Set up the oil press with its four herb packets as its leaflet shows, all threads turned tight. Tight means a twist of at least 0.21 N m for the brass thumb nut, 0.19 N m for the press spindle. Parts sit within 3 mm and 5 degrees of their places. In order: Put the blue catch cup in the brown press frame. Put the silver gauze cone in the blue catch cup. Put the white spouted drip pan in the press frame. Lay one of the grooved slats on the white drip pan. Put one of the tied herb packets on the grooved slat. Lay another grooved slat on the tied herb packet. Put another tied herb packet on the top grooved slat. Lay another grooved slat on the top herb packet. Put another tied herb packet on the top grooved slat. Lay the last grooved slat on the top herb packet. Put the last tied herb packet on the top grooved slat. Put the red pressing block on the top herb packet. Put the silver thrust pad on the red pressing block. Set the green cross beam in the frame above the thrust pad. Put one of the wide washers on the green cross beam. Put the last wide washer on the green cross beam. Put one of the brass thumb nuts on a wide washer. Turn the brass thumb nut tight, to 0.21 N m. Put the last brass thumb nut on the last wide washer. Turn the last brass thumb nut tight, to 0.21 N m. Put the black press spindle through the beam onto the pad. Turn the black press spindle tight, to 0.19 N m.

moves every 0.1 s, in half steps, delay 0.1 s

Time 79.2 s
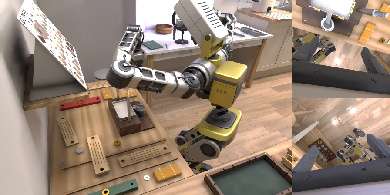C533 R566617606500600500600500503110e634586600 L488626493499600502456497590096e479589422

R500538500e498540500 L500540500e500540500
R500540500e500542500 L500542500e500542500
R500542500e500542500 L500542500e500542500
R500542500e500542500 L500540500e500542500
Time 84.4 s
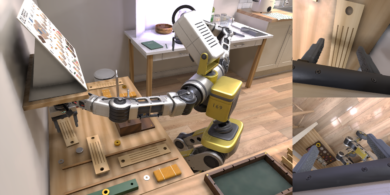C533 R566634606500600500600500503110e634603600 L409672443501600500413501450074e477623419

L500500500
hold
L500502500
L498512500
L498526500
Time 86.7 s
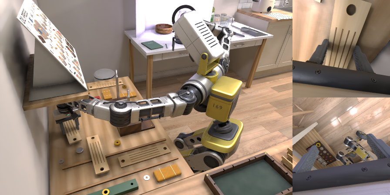C533 R566635606500600500600500503110e634603600 L417675445499600500413499450055e481625409

L589484524e535496447
L571492518e525498463
L550494513502502498500
L544494511
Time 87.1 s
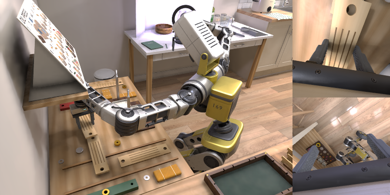C533 R566635606500600500600500503110e634604600 L432672449499600500412499452055e486625401

L550490513500504500500
L568480514500510500500
L582464516500516498500
L580442512500524498500
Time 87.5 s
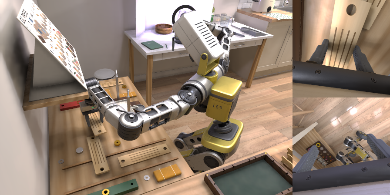C533 R566634606500600500600500503110e634604600 L446669452499600500410499457055e490626395

L568426506500532498500
L550412499500538500500
L534408493500540500500
L518422492500532498500e498474506
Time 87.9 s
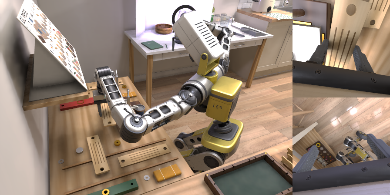C533 R566634606500600500600500503110e634604600 L459652453499600500402499480055e491624394

L506442494500524498500e504460504
L502454494500520500500e508458502
L502456494500518500500e510462500
L504444498500526500500e514448504
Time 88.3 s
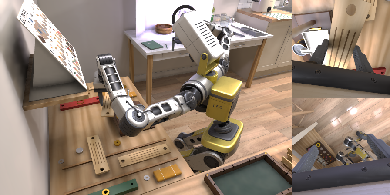C533 R566635606500600500600500503110e634603600 L461640451500600500400500498055e493616395

L508426502500538500500e520428509
L520424517500544500500e518428516
L535438537500546500500e509442524
L544470559500540500500e493464530
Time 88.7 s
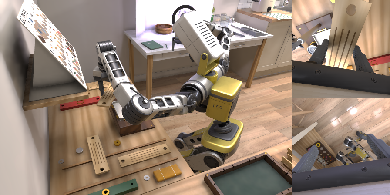C533 R566634606500600500600500503110e634603600 L464625454500600500404500527055e496602398

L548500573500532500500e487478532
L542518565500520500500
L531520549502512500500
L523518537502506500500
